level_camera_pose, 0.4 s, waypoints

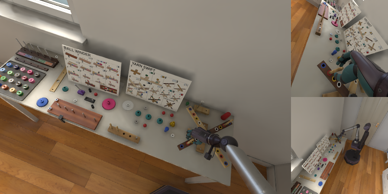R 366 894 244, 0 100 0, -68 0 73, 27, tips 15 26 125, 24 67 125, 6 68 125, -10 41 66, -22 39 59. Base. Camera 1058, 9 86 50, 100 -10 0
R592724311500600500432500573027t500500500i500500500m500500500r500500500l500500500 B500500500

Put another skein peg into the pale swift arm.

R590712311500600500432500573025t500502500r500500499
